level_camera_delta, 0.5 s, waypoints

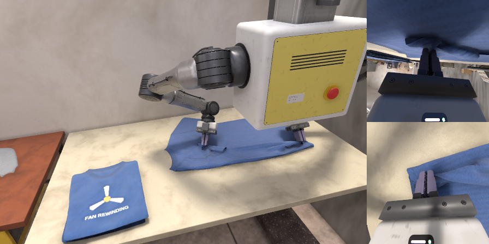R 530 651 939, 14 76 -63, -98 0 -22, 4. L 68 649 942, -20 79 -59, 95 0 -32, 4. Base. Camera 688, -3 49 87, 100 6 0

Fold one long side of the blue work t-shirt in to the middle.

R506500478501500500497 L505500479501500499496 B522500500
